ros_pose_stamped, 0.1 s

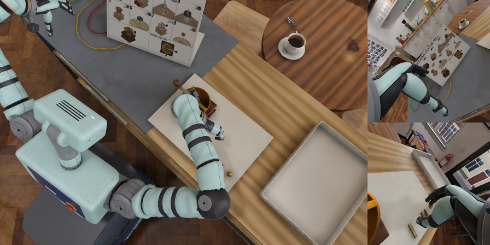R 468 -323 146, 0 -3 -100, 15 -99 2, 40, tips 12 13 104, 18 65 105, 4 66 105. L 445 247 372, 0 0 -100, -100 0 0, 81, tips 13 10 103, 18 -89 104, 3 -90 105. Base. Camera 199 -383 1073, 25 17 -95, 56 -83 0
right_pose: {position: {x: 0.4677, y: -0.3230, z: 0.1457}, orientation: {x: 0.997, y: 0.077, z: -0.002, w: 0.013}}
right_gripper: {position: 0.0403}
right_thumb: {thumb_x: 0.0122, thumb_y: 0.0126, thumb_z: 0.1044}
right_index: {index_x: 0.0178, index_y: 0.0652, index_z: 0.1054}
right_middle: {middle_x: 0.0037, middle_y: 0.0658, middle_z: 0.1049}
left_pose: {position: {x: 0.4449, y: 0.2465, z: 0.3715}, orientation: {x: 0.707, y: -0.707, z: 0.000, w: 0.001}}
left_gripper: {position: 0.0806}
left_thumb: {thumb_x: 0.0127, thumb_y: 0.0103, thumb_z: 0.1033}
left_index: {index_x: 0.0178, index_y: -0.0890, index_z: 0.1043}
left_middle: {middle_x: 0.0034, middle_y: -0.0895, middle_z: 0.1053}
base: {forward: 0.0000, left: 0.0000, turn_left: 0.000}

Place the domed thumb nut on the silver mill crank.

right_pose: {position: {x: 0.4480, y: -0.3671, z: 0.1309}, orientation: {x: 0.995, y: 0.099, z: -0.002, w: 0.013}}
right_thumb: {thumb_x: 0.0122, thumb_y: 0.0123, thumb_z: 0.1043}
right_index: {index_x: 0.0177, index_y: 0.0652, index_z: 0.1053}
right_middle: {middle_x: 0.0038, middle_y: 0.0659, middle_z: 0.1049}
left_pose: {position: {x: 0.4452, y: 0.2464, z: 0.3713}, orientation: {x: 0.707, y: -0.707, z: 0.000, w: 0.001}}
base: {forward: 0.0000, left: -0.0001, turn_left: 0.000}
